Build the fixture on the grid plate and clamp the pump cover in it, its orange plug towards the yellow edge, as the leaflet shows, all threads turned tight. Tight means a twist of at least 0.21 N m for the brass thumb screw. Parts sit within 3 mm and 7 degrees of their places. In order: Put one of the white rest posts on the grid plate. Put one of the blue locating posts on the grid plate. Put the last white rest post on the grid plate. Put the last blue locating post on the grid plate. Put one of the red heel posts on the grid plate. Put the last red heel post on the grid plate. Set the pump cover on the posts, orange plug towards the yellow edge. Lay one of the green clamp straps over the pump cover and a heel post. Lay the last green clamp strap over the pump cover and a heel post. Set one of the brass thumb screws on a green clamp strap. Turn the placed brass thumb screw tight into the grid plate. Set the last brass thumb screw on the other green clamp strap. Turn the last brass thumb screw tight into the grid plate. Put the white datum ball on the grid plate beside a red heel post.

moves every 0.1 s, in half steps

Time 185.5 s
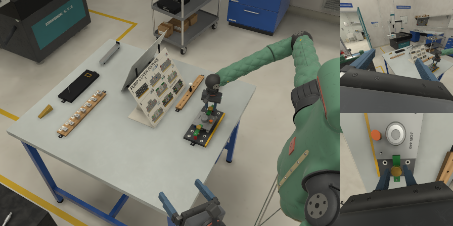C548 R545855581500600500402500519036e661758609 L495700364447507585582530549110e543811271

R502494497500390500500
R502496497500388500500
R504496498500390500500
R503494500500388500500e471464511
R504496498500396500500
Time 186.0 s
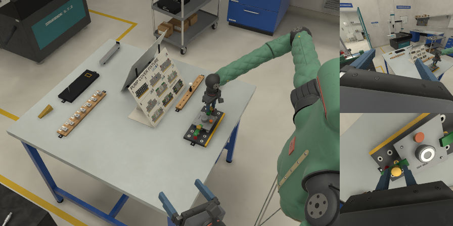C548 R545855581500600500426500432036e658752610 L495700364447507585582530549110e543811271

R501496498500436500500
hold
R502496497
R502496497500500500464
hold
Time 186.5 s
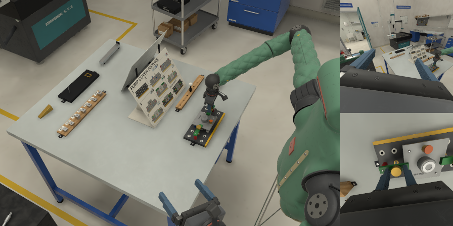C548 R545855581500600500458500409036e658751611 L495700364447507585582530549110e543811271

hold
hold
R502496497500508500500
R502496497500546500500
R502496497500588500500
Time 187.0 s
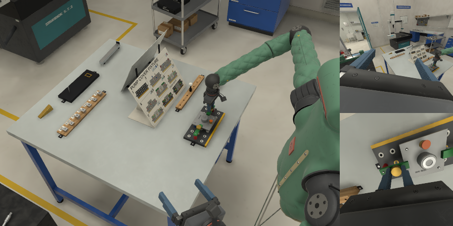C548 R545855581500600500437500422027e658751611 L495700364447507585582530548110e543811271

R502496497500606500500e490496503
R502496497500608500500
R502496497500610500500
R502496497500614500500
R502496497500610500500e496512499
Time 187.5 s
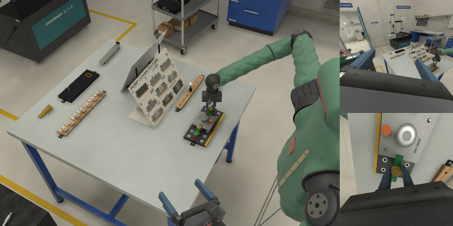C548 R545855581500600500401500515027e661757609 L495700364447507585582530548110e543811271

R502496497500612500500
R502496497500610500500
R502496497500612500500
R502496497500612500500e507544488
R502496497500612500500
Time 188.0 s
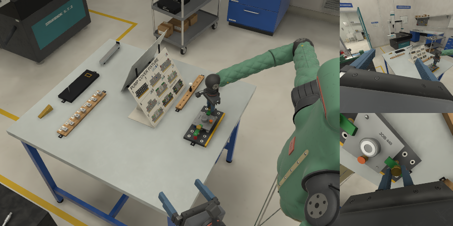C548 R545855581500600500462500593027e665768606 L495700364447507585582530549110e543811271

R502496497499610502500
R502496497499612502500
R502496497500612500500
R501496498500612500500
R501496498500610500500
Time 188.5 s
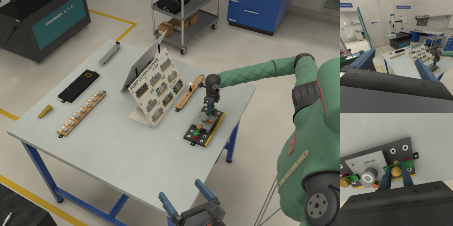C548 R545855581500600500561500579027e669786598 L495700364447507585582530549110e543811271

R501496498500612500500
R501496498499610502500
R501496498499610502500
R501496498502610501500
R501496498502610501500
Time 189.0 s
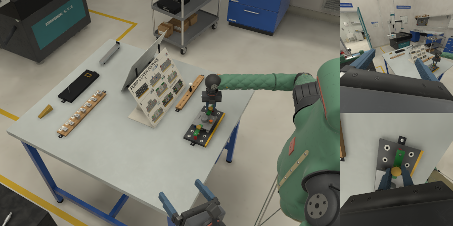C548 R545855581501600500599500487027e671809585 L495700364447507585582530549110e543810271

R501496498500612500500e480596431
R502496497499610502500
R502496497499610502500
R502496497500604500500
R502496497500564500500
